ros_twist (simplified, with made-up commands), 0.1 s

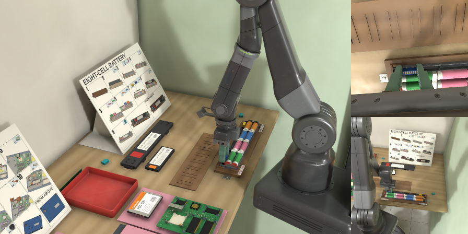R 335 33 37, 0 0 -100, 29 -96 0, 29. Base. Camera -291 1043 842, 56 -67 -49, -77 -64 -1

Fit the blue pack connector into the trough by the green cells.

twist: {linear: {x: 0.003, y: 0.001, z: -0.001}, angular: {x: 0.00, y: 0.00, z: 0.00}}
gripper: {position: 0.044}
cmd_vel: {linear: {x: 0.000, y: 0.000}, angular: {z: 0.00}}
